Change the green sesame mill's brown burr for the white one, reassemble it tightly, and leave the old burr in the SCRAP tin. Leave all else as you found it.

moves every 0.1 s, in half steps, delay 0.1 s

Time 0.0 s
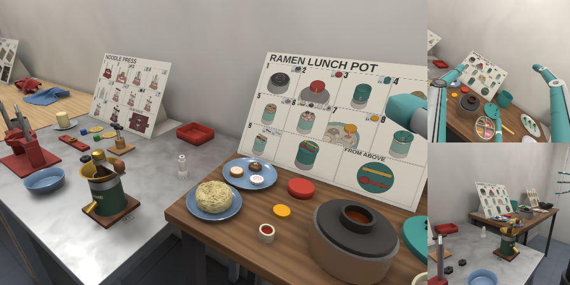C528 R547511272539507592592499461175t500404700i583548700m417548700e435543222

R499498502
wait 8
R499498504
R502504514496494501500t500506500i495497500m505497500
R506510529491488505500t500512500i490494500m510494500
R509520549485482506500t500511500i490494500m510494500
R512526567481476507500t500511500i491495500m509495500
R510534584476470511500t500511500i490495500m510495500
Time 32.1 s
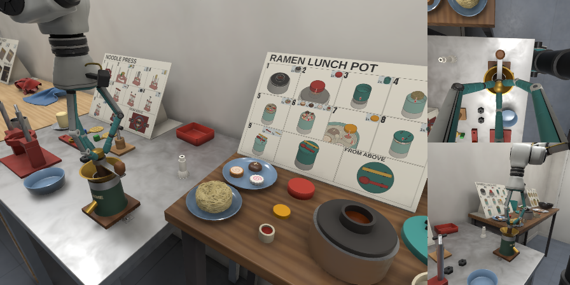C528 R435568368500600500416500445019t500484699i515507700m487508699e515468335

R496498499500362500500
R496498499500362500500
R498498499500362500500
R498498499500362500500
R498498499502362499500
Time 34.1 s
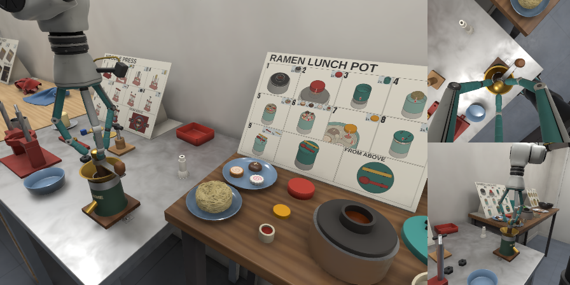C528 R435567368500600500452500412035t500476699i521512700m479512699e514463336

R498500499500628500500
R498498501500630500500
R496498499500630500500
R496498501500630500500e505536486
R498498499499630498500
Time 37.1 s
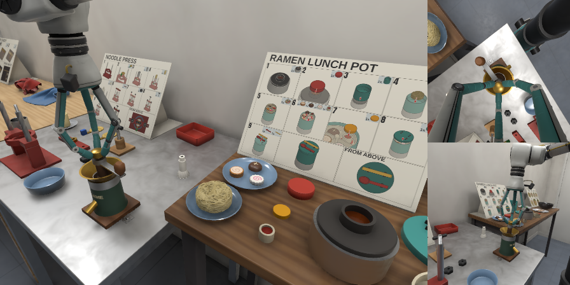C528 R435568368500600500400500508019t500484699i513507699m486508699e516474332

R497496503500372500500
R496496501500372500500
R494496502500370500500e493452512
R494496502500370500500
R494496502500370500500
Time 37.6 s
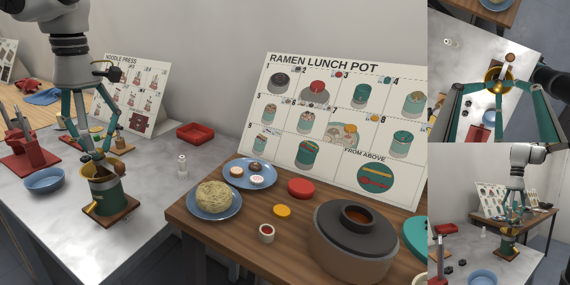C528 R435567368500600500438500422019t500484699i514507699m486509699e515464336

R496496499500372500500
R496496499500370500500
R496498499500370500500m520486490
R496498499500370500500e488458509
R496498499500372500500
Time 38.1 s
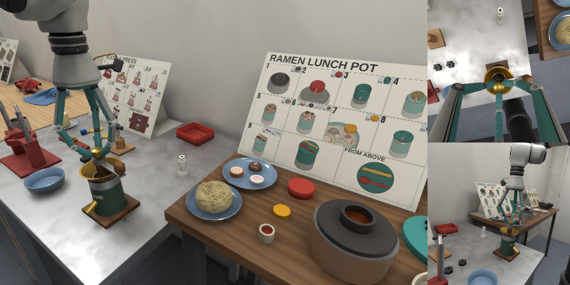C528 R435567368500600500531500405019t500485699i514507699m486509699e512456339

R496498499500378500500
R496496499500414500500
R498490499
R498482499
R498478499500498500500
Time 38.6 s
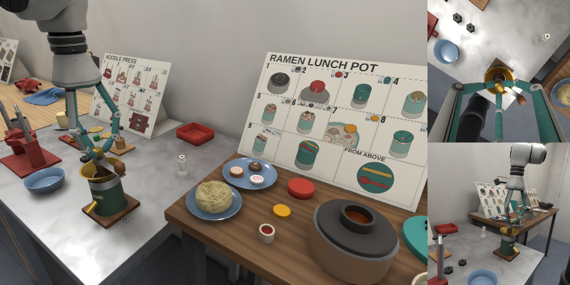C528 R435567368500600500588500453019t500485699i513507699m486509699e509448341

R498480501
R498484501
hold
R498494499
hold
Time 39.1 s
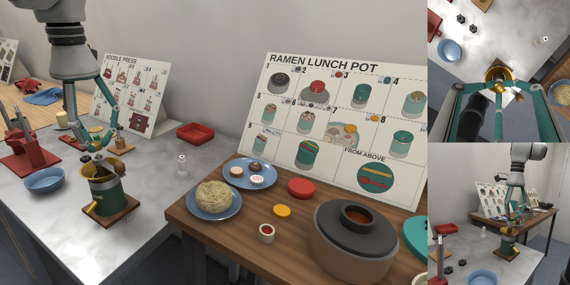C528 R435563368500600500589500453019t500485699i513507699m486509699e509446340

hold
hold
R495492505500504500500t500516494i478488490m521485491
R492488515500508500500
R486496533500514500500
R483508546500522500500
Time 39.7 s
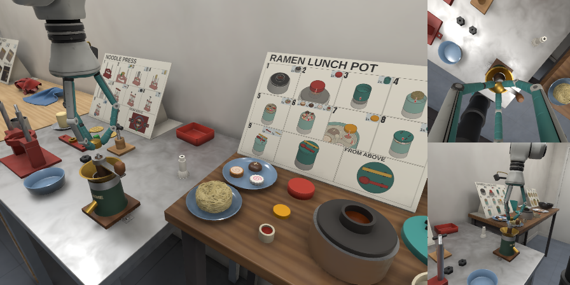C528 R434562369500600500587500451019t500484698i513507699m485508699e509445340

R480524555500530500500
R479534560500536500500
R477542560500540500500
R478544558500544500500
R479544553502544499500
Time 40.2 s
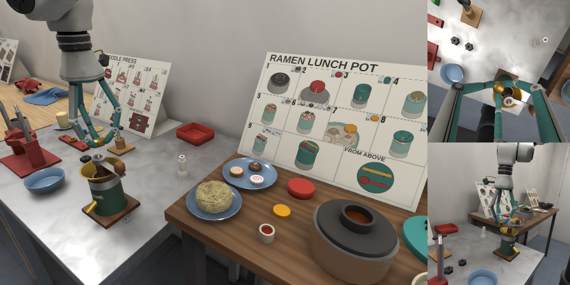C528 R430569382500600499572500431019t500484698i513507699m485508699e503451346

R482546550502544499500
R483546546502544499500
R483548544500544500500
R485550543500544500500i480487491m522487490
R484552542502544499500e470546518
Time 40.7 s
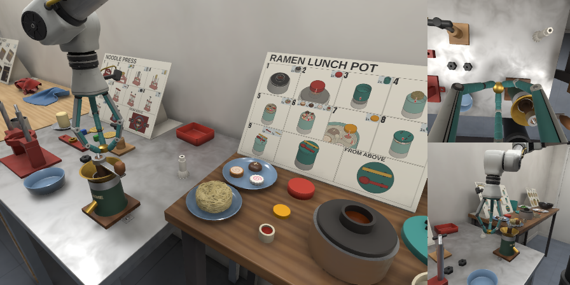C528 R427579392500600499545499411019t500484698i513507699m485508699e497462351

R486554539502542499500
R485558537502542499500
R488560532502540499500
R489560528502536499500
R491556521502532499500
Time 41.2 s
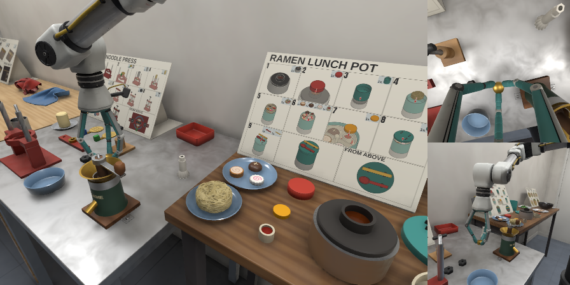C528 R424592401500600500515500401019t500484698i513507699m485508699e490473355

R492554517500528500500
R494550510500522500500
R495546505500516500500
R497534503502510499500
R496524501
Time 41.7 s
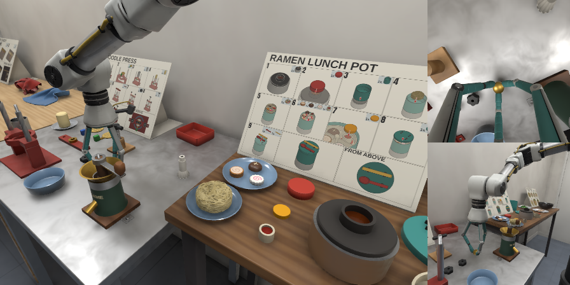C528 R423604404499600499497499400019t500484698i513507699m485508699e486483355

R498512501
hold
hold
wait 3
R498496499t500508498i489494496m511493496
Rt500499500i500500501m500500501
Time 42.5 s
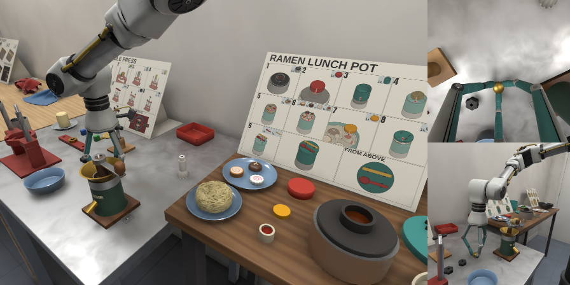C528 R423607404500600500495500400019t500484698i513507699m485508699e485486355

Ri501500500m499500500
Rt500499500i501500500m499501500
Rt500499500i501501499m499501499
R498496501t500498499i502501499m498501499
R498486501t500494500i506504500m495503500
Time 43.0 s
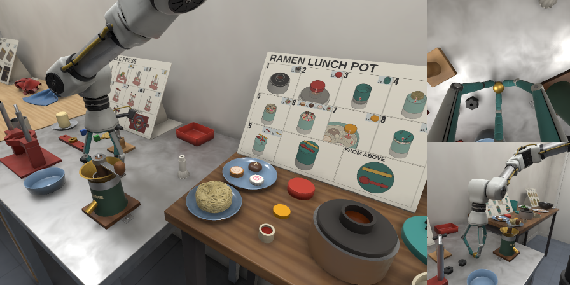C528 R423606404500600500495500400024t500482699i515508699m483510699e485486355

R498474499e505480503
R497452497500508500500e511466503
R498434494500520500500
R503420487501530502500
R506414478501538502500
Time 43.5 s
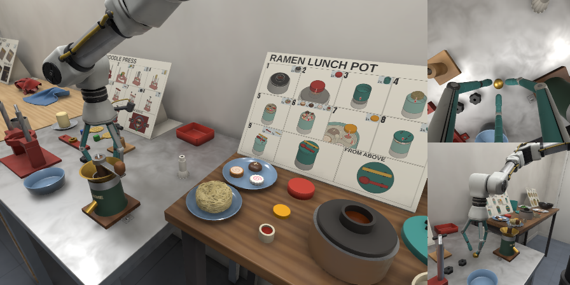C528 R423599404499600500491500400036t500476699i521512699m478512699e487481355

R508416469501542504500
R509422464501544504500t500497500i502502500m498501500
R511430462501544504500
R510434460499544504500i502501500
R511440456499544502500e540466473
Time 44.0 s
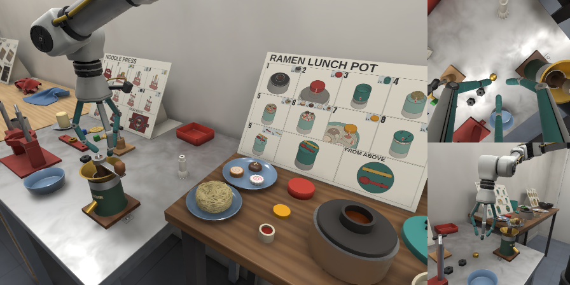C528 R425582397497600502460501408040t500473699i523514699m477513699e498472350

R512442451499544502500
R515446446499544502500
R516450444499544504500
R517454440499542504500
R518458437499542504500
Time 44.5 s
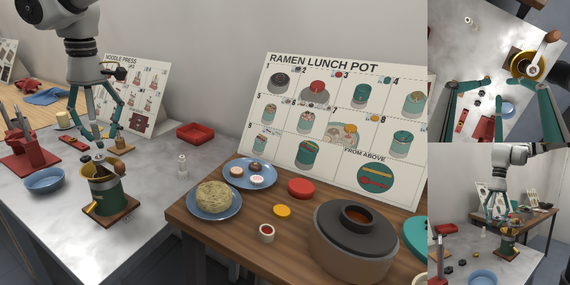C528 R429570387495600504432500427041t500473699i523514699m476513699e508466343

R519464433499540504500
R517472433499538504500
R516490436499532502500
R514508444499526502500
R509530462498520501500
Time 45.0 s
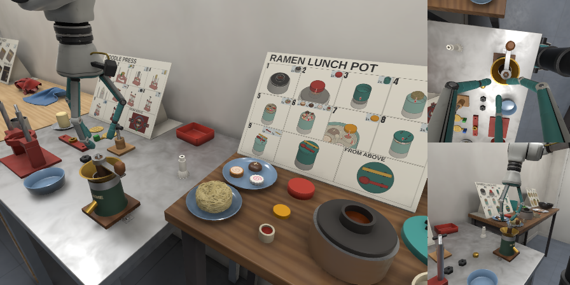C528 R433563373493600506414497450041t500473699i523514699m476513699e518464332

R504542478498514501500
R500542492498508501500
R497532497t500501500i498499500m502499500
R498518499t500504500i496498500m504498500
Ri496498500m504498500
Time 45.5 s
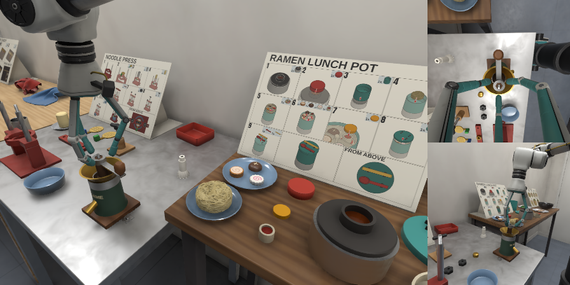C528 R435570368493600505409495459041t500473699i523513699m477513699e520471329

Rt500504500i496498500m504498500
Rt500504500i496497500m504498500
Ri496497500m504498500
Rt500503500i496498500m504498500
Rt500503500i496498500m504498500
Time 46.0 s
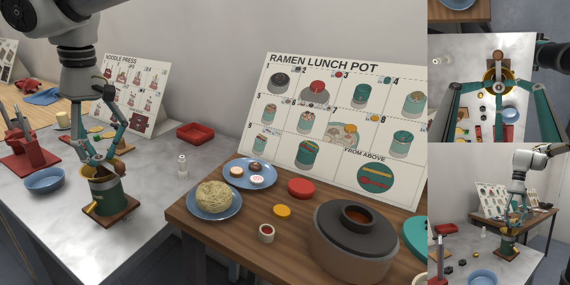C528 R435571368493600505409495459026t500480699i517509699m484510699e520472328

Rt500504501i500500499m499500500
Rt500504499i493496498m507496498
Rt500514495i480488492m520488492
Rt500523490i468481485m532481485
Rt500525490i466481483m534481483
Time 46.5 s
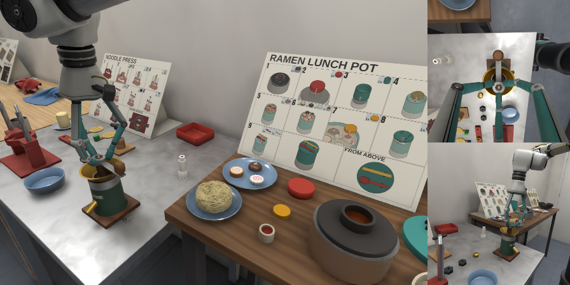C528 R435571368493600505409496459021t500483699i515508699m485508699e520472328

R496498501499500498500t500524490
R494496502494500491500
R491492505490500486500t500523491i466480483m533480483
R491488505491500488500
R495484503
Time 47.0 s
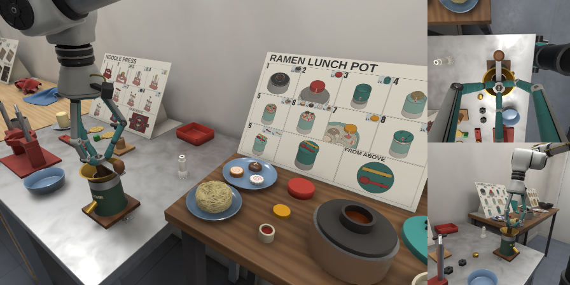C528 R435571368496600502409498459020t500484698i514509699m486509699e517471332

R496472499e499472504
R498462501
R498458509
R501464520499500498500
R505486542
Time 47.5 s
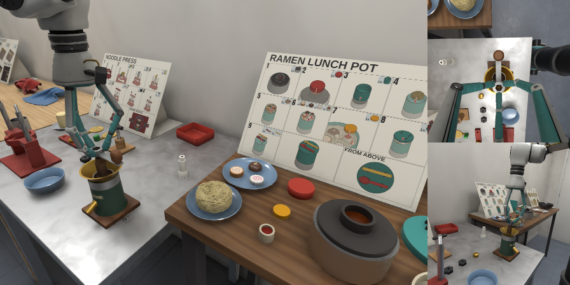C528 R435565368499600500409499459020t500484698i514508699m486508699e516465335

R509510564
R511536586
R514556598
R515572602
R515578604
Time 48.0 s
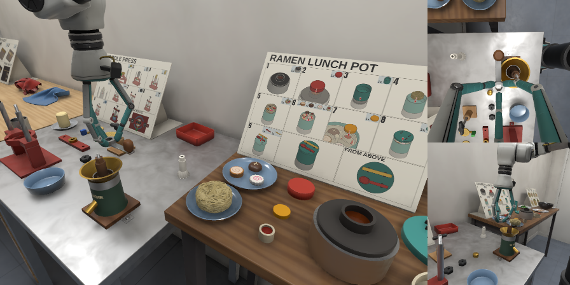C528 R437569383500600500409500459020t500484698i514508699m486508699e511466339

R514584600
R513586596
R513586588e452550529
R512582577i466481483m534481483
R511576563
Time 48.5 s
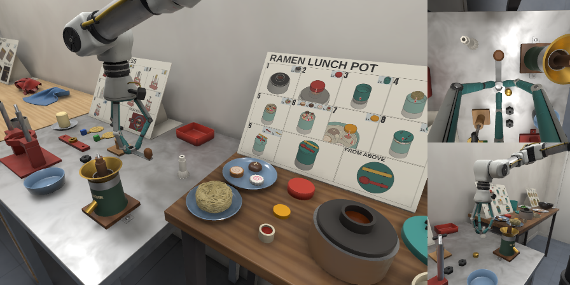C528 R440587405500600499409499459020t500484698i514508699m486508699e501478347

R507570550
R505560534
R501552520
R501538510
R499526504
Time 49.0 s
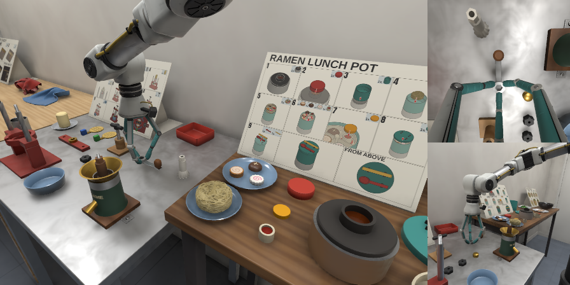C528 R442603415500600499409499459020t500484698i514509699m486509699e492488350

R498514501
hold
hold
hold
Rt500517494i473486488m526485488
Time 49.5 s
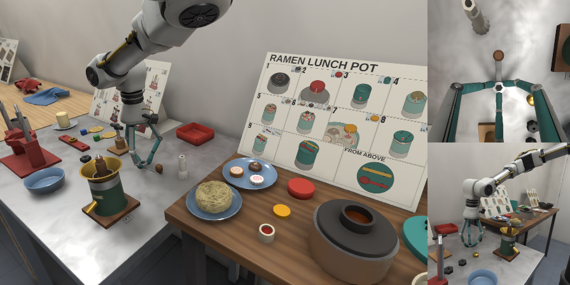C528 R443606416500600500409500459020t500484698i514509699m486509699e491491350

R498496499t500506498i491495497m509495497
Rt500499500i501500500m499500500
Rt500499500i501501500m499501500
Rt500499500i501501500m499501500
R498496501t500498500i501501500m499501500
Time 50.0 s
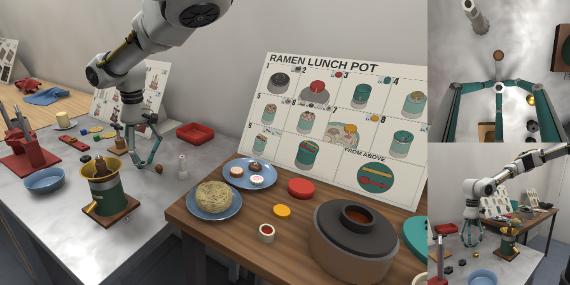C528 R443606416500600500409500459024t500482698i516510700m484510699e491490350

R498486501t500494500i506503500m494503500
R498472499t500492501i507503500m493503500
R497452490501500504500t500495501e524468496
R496434478502500508500t500498501i502501500
R493418458501502512500
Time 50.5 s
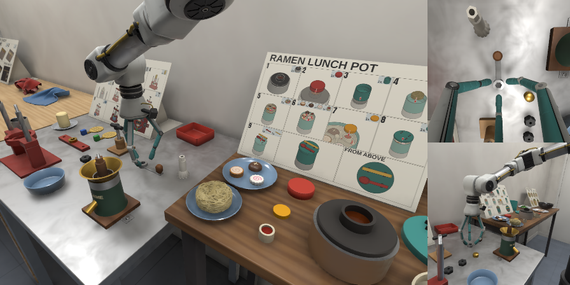C528 R442601415499600501409499459040t500474699i523513700m477513699e493488350

R492408440502504516500i499500500
R490406424501504520500m501499500
R489408414502502524500
R490412408503502526500e589462414
R489416404503504526500e581468410
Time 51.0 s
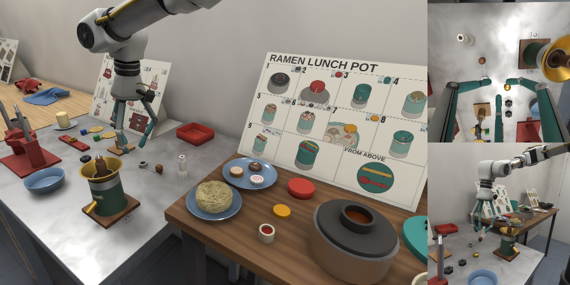C528 R440581401485599503409487461039t500474699i523513700m478513699e510478339

R486422400503504526500e577472403
R485428398501504527500
R486440402500502525500
R486452410501502520500
R485472421500500515500
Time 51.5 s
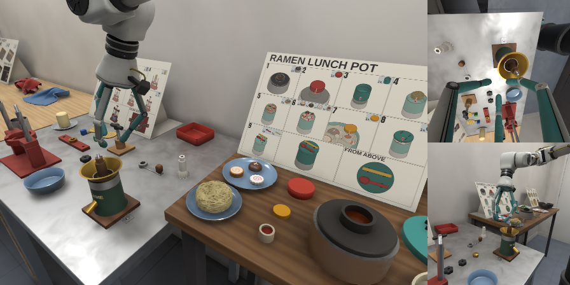C528 R437565379467594507412471463039t500474699i523513700m478513699e526472318

R487492435499500511500
R490518455498500509500
R493540475
R495554489
R497554497
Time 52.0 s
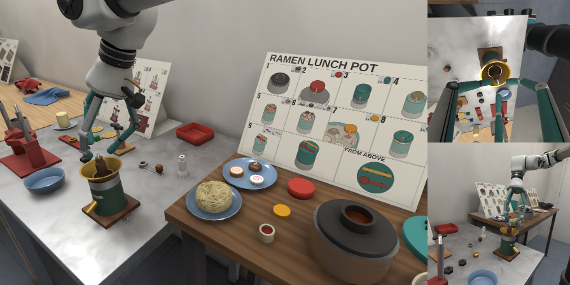C528 R435567368460591507414465463039t500474699i523513700m478513699e531475307

R498546499
R498532499t500502500i497498500m502499500
R498518499t500505500i495497500m504498500
Rm504498500
Rt500505500i495497500m504498500
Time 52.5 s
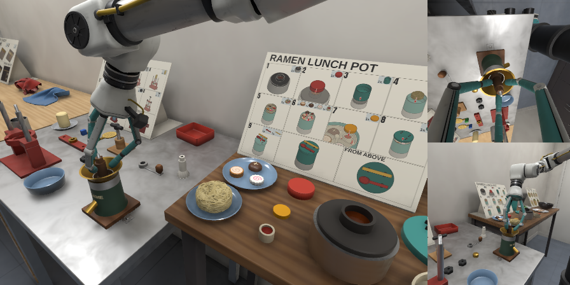C528 R435575368460591506414465463032t500477699i519511700m481511699e530481306

R498498499500502500500t500505500i495497500m504498500
Rt500505500i495497500m504498500
Rt500504500i495497500m504498500
Rt500500501i495497500m504497500
Rt500503499i495497498m504497498
Rt500510496i488493494m511494495
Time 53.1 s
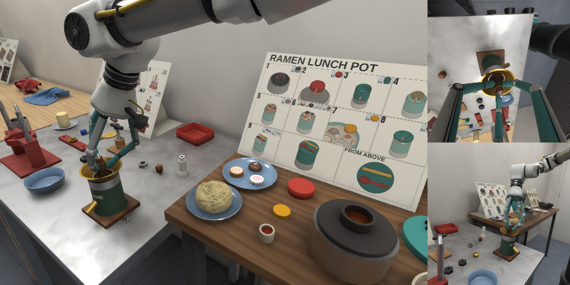C528 R435575368460591507414465464020t500483700i513508700m485508700e530482306

Rt500516494i482490491m518491492
R496500501i481489492m519490493
R496496501i481488492
R496484499m518491493e504484499
R496468499
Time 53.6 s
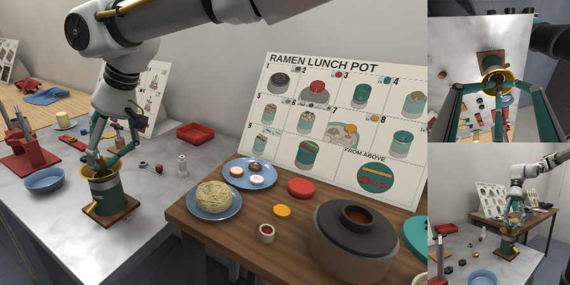C528 R435576368460591507414465464016t500485698i512507699m487507699e530482306

R498446499
R498426501
R496416499500498500500
R496414501
R500428506500502500500
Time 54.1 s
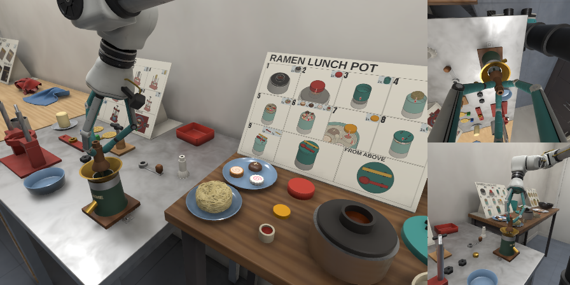C528 R435564368460591507414465464016t500485698i512507699m487507699e532474306

R505442517498506499500
R515462540495514497500
R526478566495522495500e492472525
R536494590492532494500
R542504603492538492500t500513496i481488492m518492493
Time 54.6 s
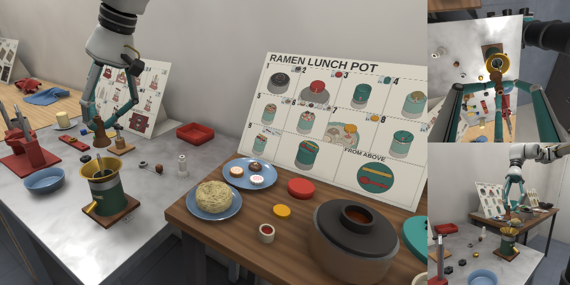C528 R438553374462592508411465471016t500485698i512507699m487507699e532467308

R543512605491544490500
R542516603491546490500
R540518597494546491500
R539518591495546491500e475506544
R538520587496546493500e476502542
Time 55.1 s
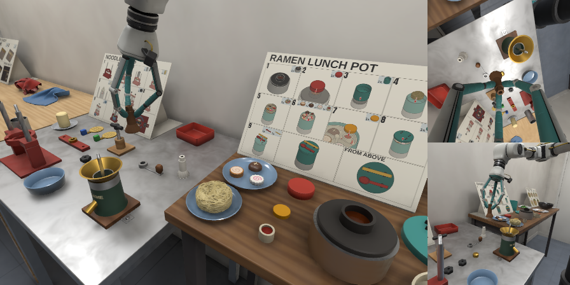C528 R448556397471595512405470503016t500485698i513507699m488507699e526466319

R535520586496546493500
R535522584498548492500
R534522582498548492500
R534524582500548494500
R534524582500546494500
